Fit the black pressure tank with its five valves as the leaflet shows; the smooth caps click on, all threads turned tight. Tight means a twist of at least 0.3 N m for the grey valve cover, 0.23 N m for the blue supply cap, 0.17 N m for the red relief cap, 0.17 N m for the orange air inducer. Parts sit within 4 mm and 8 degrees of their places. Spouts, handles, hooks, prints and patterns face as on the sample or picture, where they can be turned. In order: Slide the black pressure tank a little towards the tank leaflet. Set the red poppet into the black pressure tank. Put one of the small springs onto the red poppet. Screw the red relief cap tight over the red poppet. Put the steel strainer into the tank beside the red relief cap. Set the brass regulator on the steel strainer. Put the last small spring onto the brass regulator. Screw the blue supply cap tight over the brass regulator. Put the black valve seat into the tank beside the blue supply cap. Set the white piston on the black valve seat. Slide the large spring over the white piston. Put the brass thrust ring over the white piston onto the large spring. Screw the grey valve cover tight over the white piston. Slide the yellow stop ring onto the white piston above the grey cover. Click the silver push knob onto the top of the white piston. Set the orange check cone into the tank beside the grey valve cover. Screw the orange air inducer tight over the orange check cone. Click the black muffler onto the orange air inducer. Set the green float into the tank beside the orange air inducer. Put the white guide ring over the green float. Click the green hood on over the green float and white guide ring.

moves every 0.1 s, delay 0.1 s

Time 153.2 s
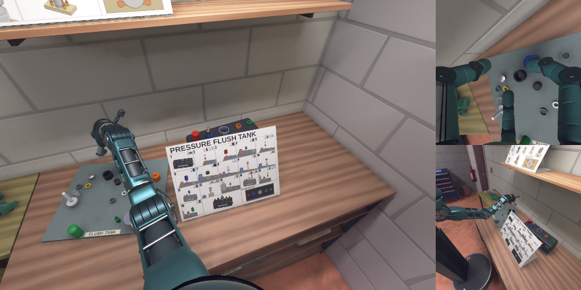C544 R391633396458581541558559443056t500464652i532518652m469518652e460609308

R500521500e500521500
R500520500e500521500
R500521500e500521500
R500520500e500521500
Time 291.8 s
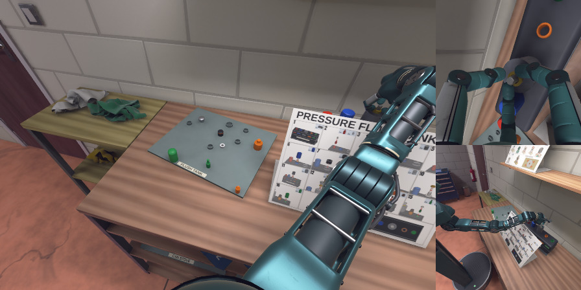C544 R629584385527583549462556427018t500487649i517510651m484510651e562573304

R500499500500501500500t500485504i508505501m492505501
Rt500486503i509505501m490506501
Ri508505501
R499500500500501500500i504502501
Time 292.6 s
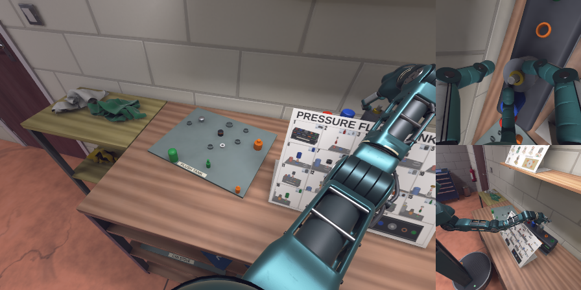C544 R629582385527583549460556428045t500469653i526515653m473515652e562572304

R477479503500497500500
R461485505500495500500
R450493506500494500500
R445499507500493500500
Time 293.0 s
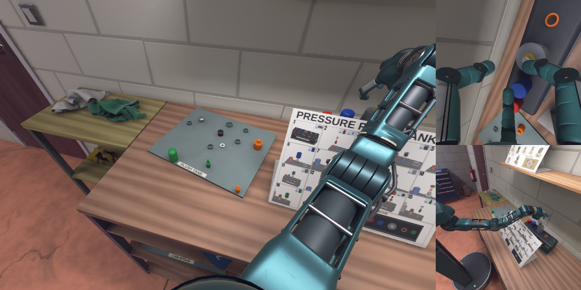C544 R620573387525583550462556426045t500469653i527516652m473516652e560573307

R444502508501492500500
R443504509500491500500i499500500
R444506509500489500500
R445507511500488500500
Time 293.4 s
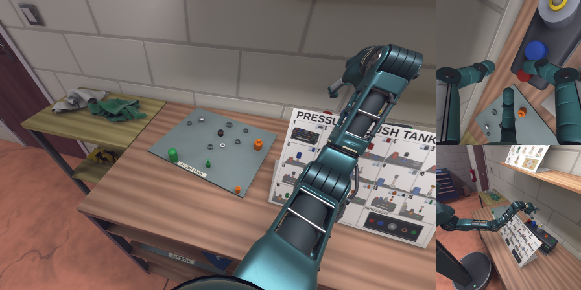C544 R597573390520582553471557423045t500469653i527516652m473516652e551585311

R446508511500487501500
R446510512500488501500
R447512513500489500500
R447513515500490500500
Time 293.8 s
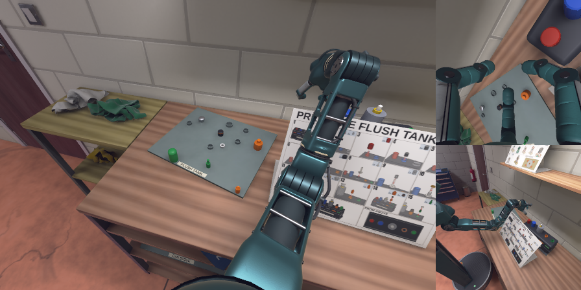C544 R573577395511582556485557419045t500469653i526515652m473516652e543592315

R448514515500491500500
R448517516500492501500
R449518517500492501500
R450519518501493500500
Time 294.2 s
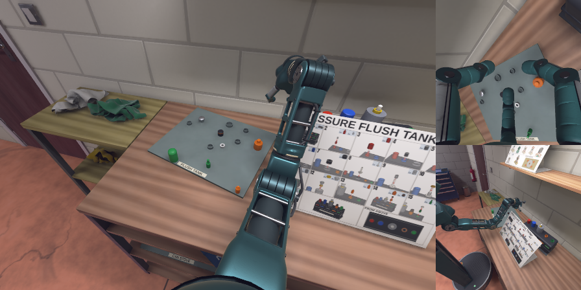C544 R551583402503582557496557418045t500469653i526515652m473516652e532599318

R451521518501493500500
R452522519500494500500
R452524519500494500500
R453524520501494500500
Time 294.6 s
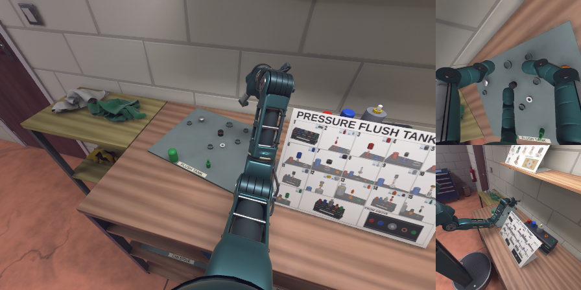C544 R530592410498582558504558418045t500469653i526515652m473516652e520604320

R454526520501494500500
R455526521501493500500
R455528522500493500500
R456529522500493501500
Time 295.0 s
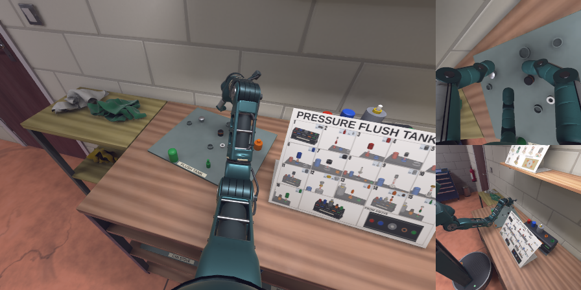C544 R510602418493581558512558420045t500469653i526515652m473516652e509607320

R457529522501493501500
R460530521501494500500
R463531520501495500500
R472529515501496500500
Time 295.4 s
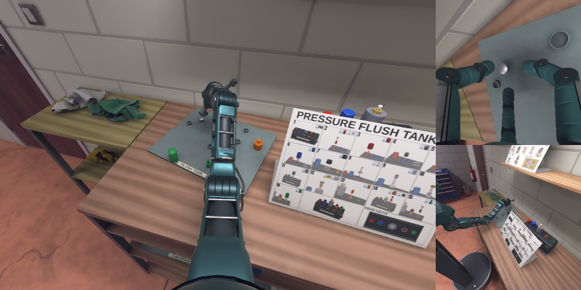C544 R492615428487581557519558421045t500469653i526515652m473516652e501606321

R483523509501497500500
R493513504
R498504501
hold
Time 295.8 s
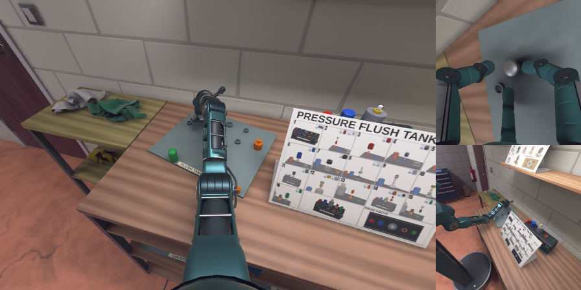C544 R484625433484581557523559422045t500469653i526515652m473516652e498605322

hold
R497506508
R495512516
R495514516
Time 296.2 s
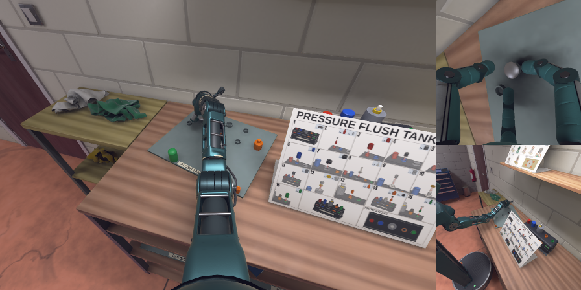C544 R483626435484581557522559422045t500469653i526515652m473516652e497604323

R496513511
R498508505500500500500
hold
hold
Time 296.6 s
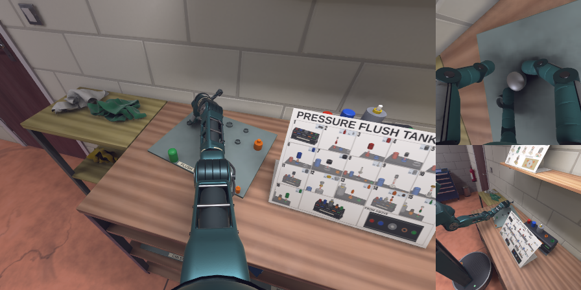C544 R481631439484581556523559422045t500469653i526515652m473516652e496596326

hold
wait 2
R501500499
hold
hold
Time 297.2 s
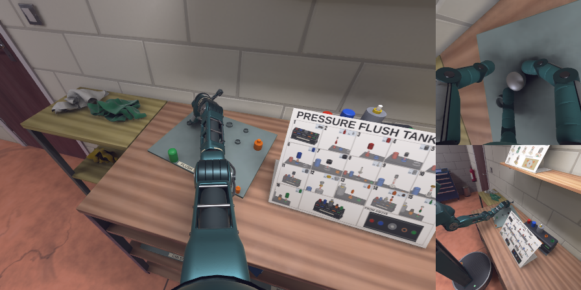C544 R482631439484581557522559422045t500469653i526515652m473516652e497597326

hold
Rt500503500i498499500m502499500
Rt500509500i493496500m507496500
Rt500512500i490494500m510494500
Rt500505500i494497500m509495500
Rt500503500i499499500m501500500
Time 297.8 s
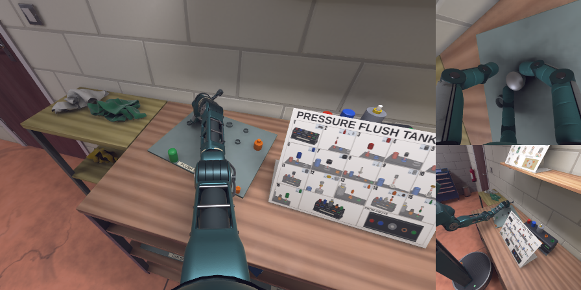C544 R482631438484581557522559422032t500477653i521512653m478513652e497597326

Rt500502498i495497497m504498497
Rt500506497i490494495m509495495
R501499500t500509495i485492492m514492493
R504490498t500507497i486492493
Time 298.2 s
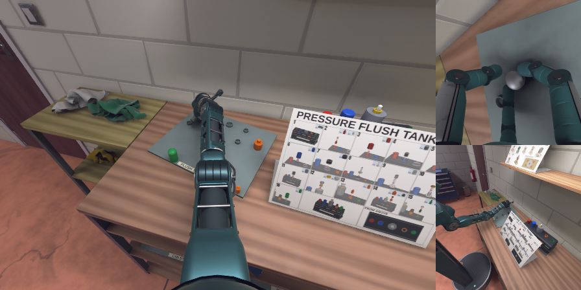C544 R482631438484581557522559422027t500482651i520512652m479512652e497597326

R509479494500501500500
R520470487500503500500
R530466481500504500500
R537467477500505501500
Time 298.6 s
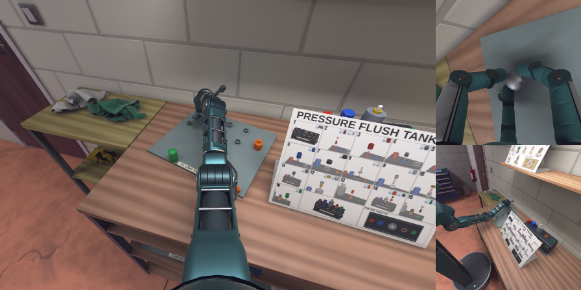C544 R486623436485581557521559422021t500489648i519511652m480512652e499601324

R539468476499505501500
R541470477499505500500
R542470477500505499500
R542471477500506500500
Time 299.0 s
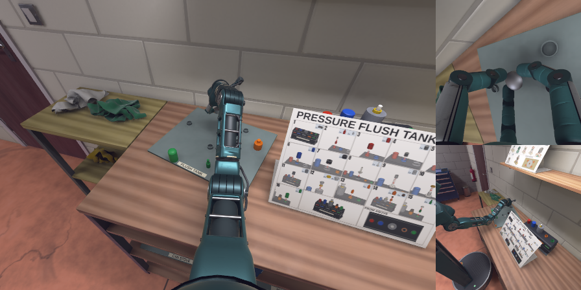C544 R502610426489581558515559421021t500489648i519511652m480512652e506606321

R542472477499506500500
R543474477499506500500
R544474478500506500500
R544475479500506500500
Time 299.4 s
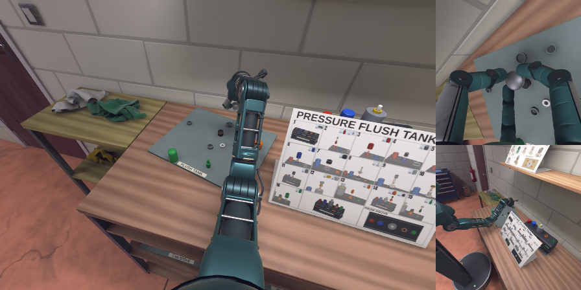C544 R520598416494581559508559420021t500489648i519511652m480512652e514606320

R545475479500505500500
R546477479499505500500
R547479480499506500500
R547480480500507500500
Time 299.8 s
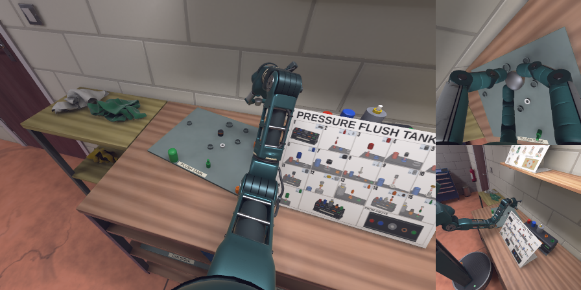C544 R542587406499581559501559419021t500489648i519511652m480512652e528601318

R548481481500508500500
R549482482500509500500
R549483483500510500500
R550485483500510499500
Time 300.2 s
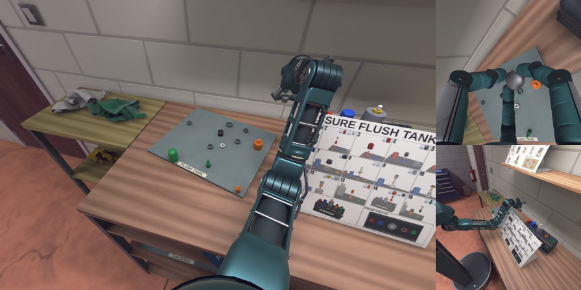C544 R560580398505581559492559420021t500489648i519511652m480512652e537597316

R551486484500509499500
R552488485500509500500
R552489486500510500500
R552491487500509500500
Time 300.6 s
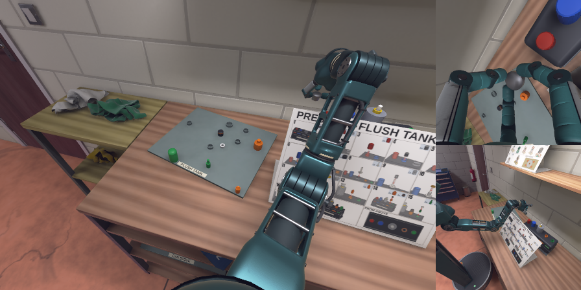C544 R581574391513581557481559421021t500489648i519511652m480512652e547590313

R552492487500508500500
R553493488500508499500
R554495488500507499500
R553498489500507499500
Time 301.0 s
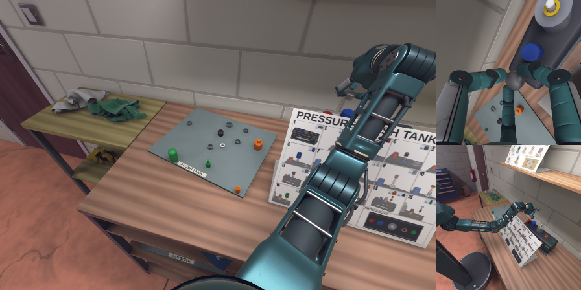C544 R604570386520581555472559424021t500489648i519511652m480512652e556582308

R550502490500507500500
R539507493500505500500
R526510496501503499500
R512508498
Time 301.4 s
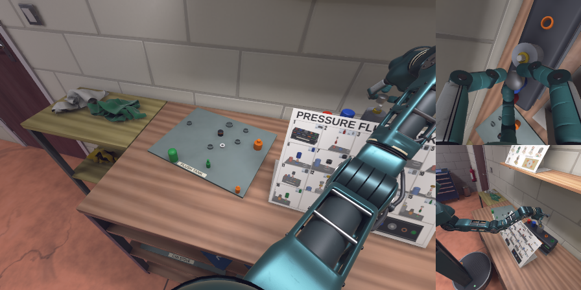C544 R624571381524581553465558427021t500489648i519511652m480512652e563573303

hold
hold
hold
hold
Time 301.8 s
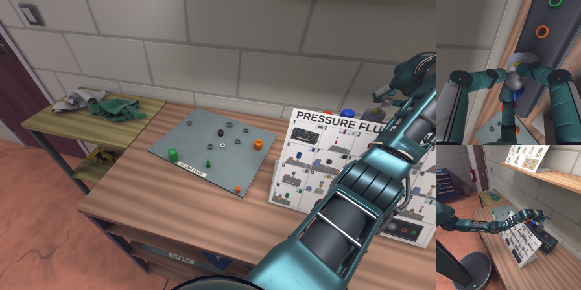C544 R628573381526581553465559428021t500489648i519511652m480512652e564573302

hold
hold
R500500500
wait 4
R503503508
R505506515499500500500
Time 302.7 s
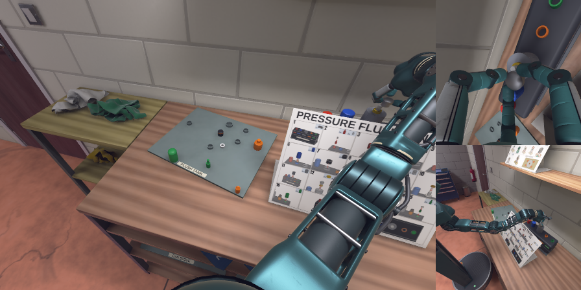C544 R628573381526581553465559427021t500489648i519511652m480512652e564573302

R504508513
R502510507500500500500
R501512503
R500512501
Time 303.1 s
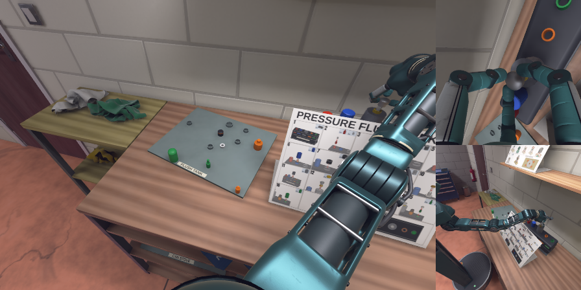C544 R629577385526581553465558427021t500489648i519511652m480512652e563570303

hold
R499503500
hold
hold
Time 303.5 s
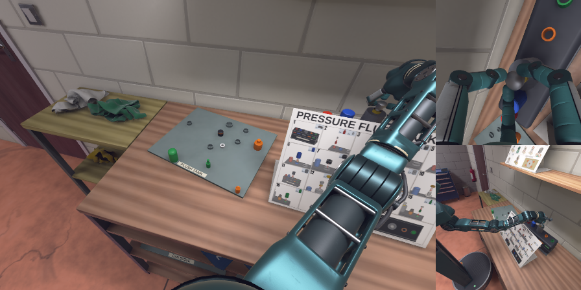C544 R629579386526581553465559427021t500489648i519511652m480512652e563571303

R500503500t500502499i484491492m516491492
R500504500t500511494i473485483m526485484
R500505500t500518488i465480473m535480474
R500506500i465480473m535480474
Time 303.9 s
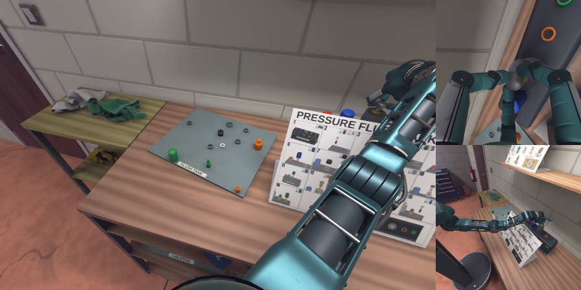C544 R629579386526581553465559427016t500495645i519511651m480511651e563571303

R500507500t500509494i464480472m535480473
R500508500t500508495i465480473
R500512500i465480474m535480474
R500515500
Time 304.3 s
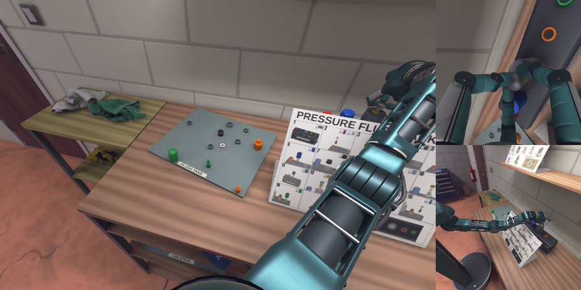C544 R630579386526580554465560428015t500497644i518511651m481511651e563572303

R500519500
R500523500m535481474
R500526500t500510494
R500529500t500510493
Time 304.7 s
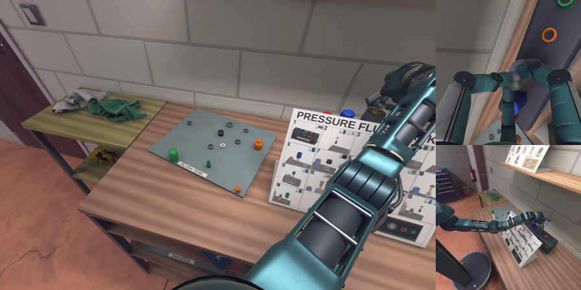C544 R630580386528579555466562429015t500496644i518511651m481511651e563574304

R500533501
R500536501
hold
R501534501
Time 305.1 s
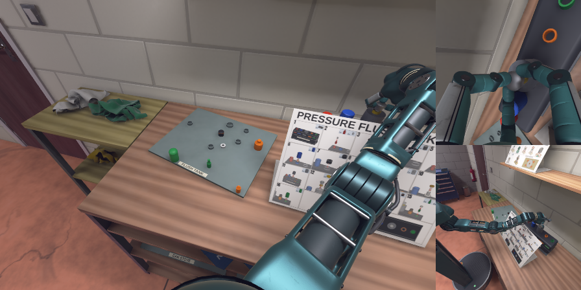C544 R630580387529577556466563430015t500496644i518511651m481511650e564576304

R501524501
R501512501
R501505501
R500500500m534480475
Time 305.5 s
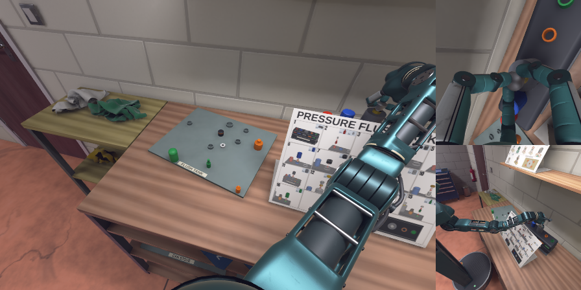C544 R630580386527580554465560428015t500497643i518511651m481511650e563573303

R500499500t500509494
hold
R499499499
hold
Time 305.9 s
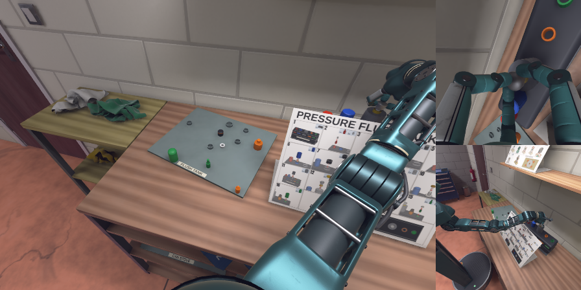C544 R629579386526581553465559427014t500497643i519511651m481511651e563571303

Rm535480474
Rt500507496i472484482m528484483
Rt500502499i490494496m510494496
R500500500500501500500t500499500i500500501m500500501
Rt500498500i501500500m499500500
Rt500497500i501501499m499501499
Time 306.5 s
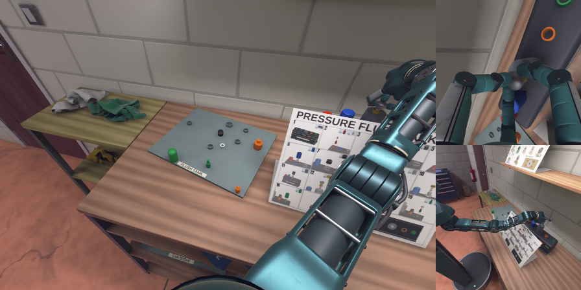C544 R629579386526581553464559427016t500497644i520511652m479512652e563571303

Rt500497501i501501499m499501499
R500501500500501500500t500491502i504502499m496503499
Rt500483505i507504500m493504500
R499500500500501500500t500482507i506504501m493504501
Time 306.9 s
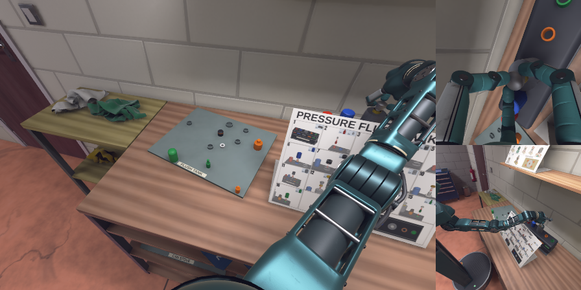C544 R629579386526581552464559428023t500492645i522513651m477513651e563571303

Rt500486505i502501501m497502501
R500498500t500491503m501499501
R500490500
R499482498499501501500t500497501
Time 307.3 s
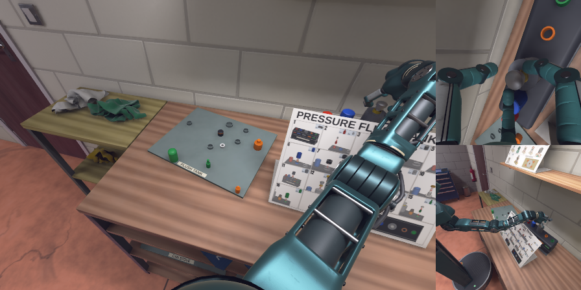C544 R629579386527581552463559428044t500473651i527515652m472516652e563572304

R493484492497501501500
R486489485495500502500
R477496476493500504500
R472498470491500505500
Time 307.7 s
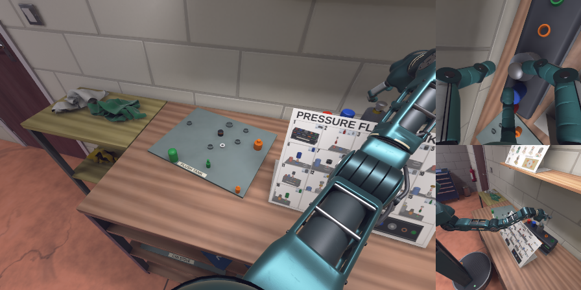C544 R626574382526583549462555426044t500470652i526515652m474515652e563570304

R475503473492500504500
R482505481494500503500
R490505491496500502500
hold
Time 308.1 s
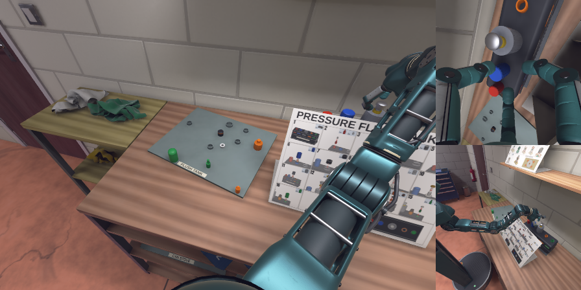C544 R617574372521589540459546421044t500470652i526515652m474515652e562577304

R500500500
hold
hold
hold
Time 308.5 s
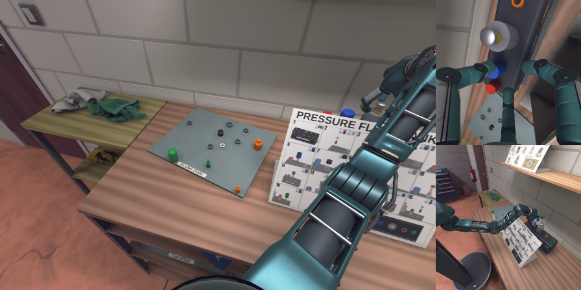C544 R616575371521590539458544420044t500470652i526515652m474515652e562577304

R500499500
R500495500e501495499
R500489500e500488500
R500482500e500482500
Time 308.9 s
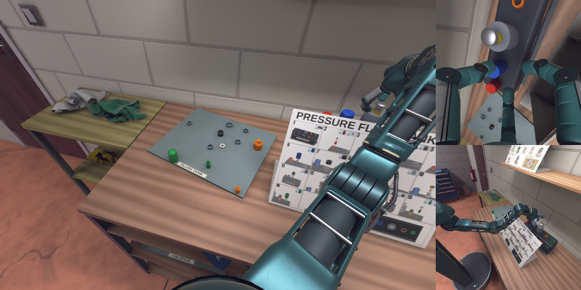C544 R616574371520590539458544420044t500470652i526515652m474515652e562578304

R499478500e500478500
R499473500e501474500
R500472500e501472500
R500474500e501474500
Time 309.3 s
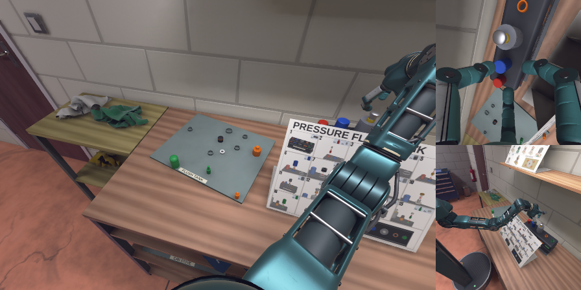C544 R616573371520590539458544420044t500470652i526515652m474515652e562576304

R500477500e501477500
R500479500e500479500
R500479500e500479500
R500479500e500478499
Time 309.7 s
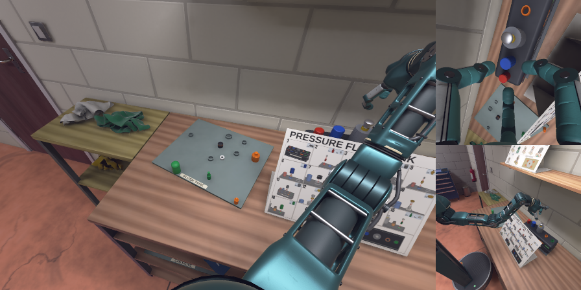C544 R616573371520590539458544420044t500470652i526515652m474515652e562577304

R500477500e500477500
R500477500e500477500
R500477500e500477500
R499477500e500477500
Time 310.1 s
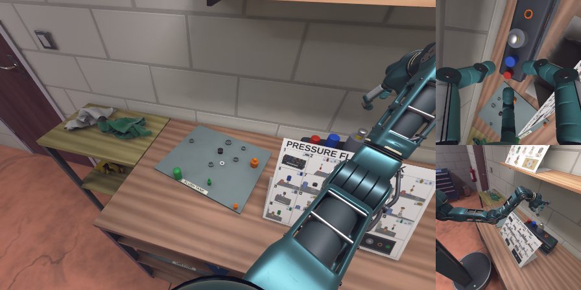C544 R616573371521590539458544420044t500470652i526515652m474515652e562577304

R499477500e500477500
R500477500e500477500
R500479500e500478499
R500483500e500482499
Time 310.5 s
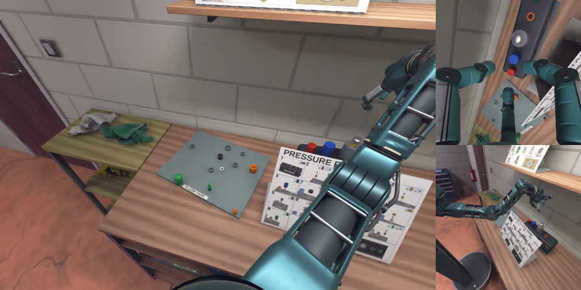C544 R616573371521590539458544420044t500470652i526515652m474515652e562577304

R500489500
hold
hold
hold
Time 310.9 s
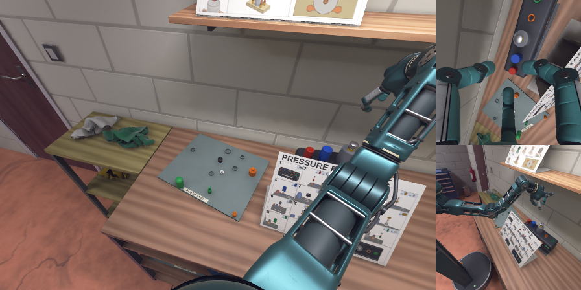C544 R616574371521590539458544420044t500470652i526515652m474515652e562577304

hold
hold
R494496495500499500500
R488495491500498500500
R478504484500495500500
